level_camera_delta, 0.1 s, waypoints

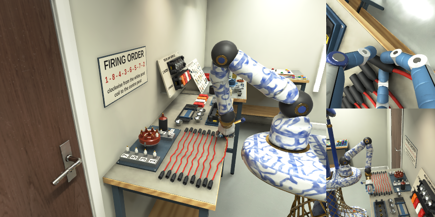R 347 599 1085, 22 74 63, -25 67 -70, 19, tips 0 -16 146, 4 6 142, -22 19 144. Base. Camera 623, -1 37 93, 100 3 0

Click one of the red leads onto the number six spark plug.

R486455513500500500485t500500500i497501499m506496500 B500501500
